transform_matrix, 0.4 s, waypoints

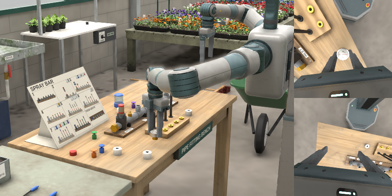R 439 -280 269, 0 0 -100, 0 100 0, 128. L 434 399 73, 0 0 -100, -91 42 0, 48. Base. Camera -355 2110 842, 41 -86 -31, -90 -44 0
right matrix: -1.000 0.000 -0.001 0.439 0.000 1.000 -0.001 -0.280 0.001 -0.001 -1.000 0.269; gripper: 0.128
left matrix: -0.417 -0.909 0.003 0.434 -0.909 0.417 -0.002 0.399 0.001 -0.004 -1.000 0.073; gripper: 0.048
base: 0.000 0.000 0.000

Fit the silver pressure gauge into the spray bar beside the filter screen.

right matrix: -1.000 0.000 -0.001 0.440 0.000 1.000 0.001 -0.281 0.001 0.001 -1.000 0.269
left matrix: -0.196 -0.981 0.001 0.525 -0.981 0.196 0.000 0.320 0.000 -0.001 -1.000 0.135; gripper: 0.038
